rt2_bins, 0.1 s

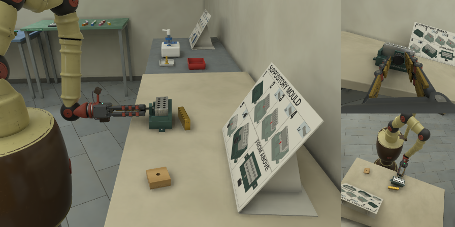R 493 122 933, 95 -32 0, -31 -90 30, 43. Base. Camera 280 -896 1426, 28 85 -45, 94 -33 -2

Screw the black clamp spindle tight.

0 128 128 128 89 142 127 171 128 128 128
